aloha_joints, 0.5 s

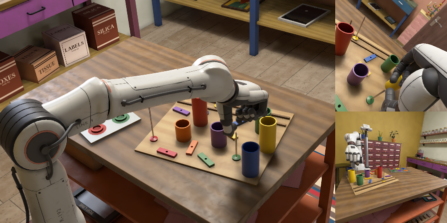R joints 18 -7 112 8 43 -40, 587 -114 121, 8 0 -100, 100 -2 8, 3, tips 24 49 154, 25 85 156, 9 62 105, -14 57 93, -30 55 85. Torso joints 351. Base. Camera -312 -599 902, 64 51 -57, 57 -82 -10
[0.320, -0.125, 1.957, 0.139, 0.742, -0.696, 0.03, 0.024, 0.049, 0.154, 0.025, 0.085, 0.156, 0.009, 0.062, 0.105, -0.014, 0.057, 0.093, -0.030, 0.055, 0.085, 0.351, 0.000, 0.000, 0.000]

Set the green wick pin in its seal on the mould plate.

[0.316, -0.114, 1.990, 0.160, 0.691, -0.698, 0.02, 0.024, 0.049, 0.155, 0.025, 0.085, 0.156, 0.009, 0.062, 0.105, -0.014, 0.057, 0.093, -0.030, 0.055, 0.085, 0.351, 0.000, 0.000, 0.000]
